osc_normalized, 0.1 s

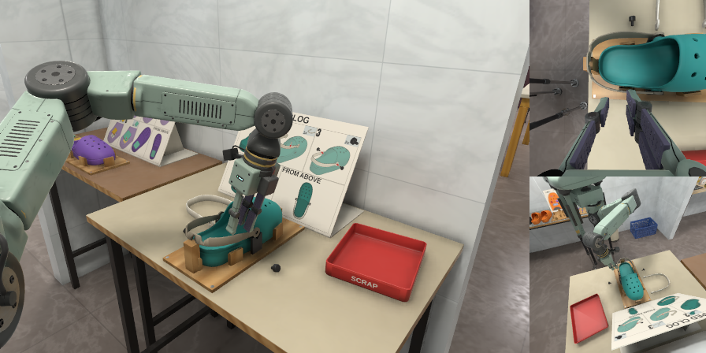R 662 -164 128, 0 29 -96, 92 -38 -11, 28. Base. Camera 29 -409 527, 88 26 -40, 29 -96 1

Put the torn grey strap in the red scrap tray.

[-0.018, 0.133, 0.041, -0.085, 0.076, 0.004, 0.55, 0.000, 0.000, 0.000]
